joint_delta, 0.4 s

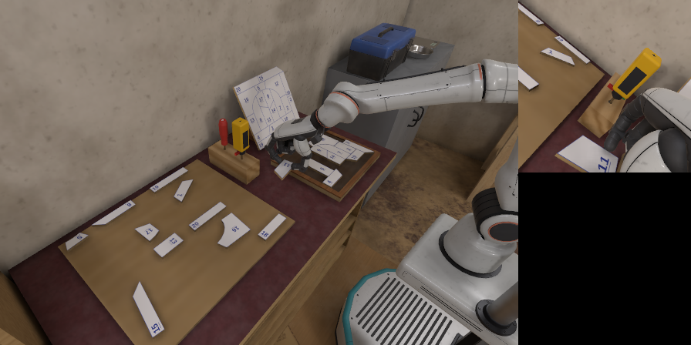R joints -27 4 108 -23 38 13, 592 266 114, -1 2 -100, 97 23 0, 19, tips 24 38 155, 25 93 157, 9 64 89, -14 60 80, -31 59 72. Torso joints 408. Base. Camera 119 822 744, 54 -50 -67, -67 -74 1

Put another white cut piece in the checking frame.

R492475533315574758485t501515494i502486494m500500500r500500500l501500500 B500500500
